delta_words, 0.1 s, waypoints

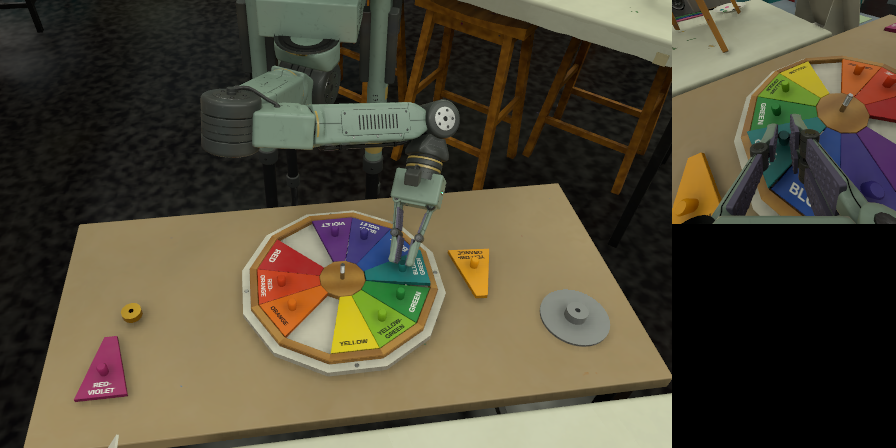R 123 768 672, -23 63 -74, -93 9 36, 15. Base. Camera 830, 0 72 70, 100 0 0

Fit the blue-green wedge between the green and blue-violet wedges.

R down 4 tipleft 2 close 7 B501500500
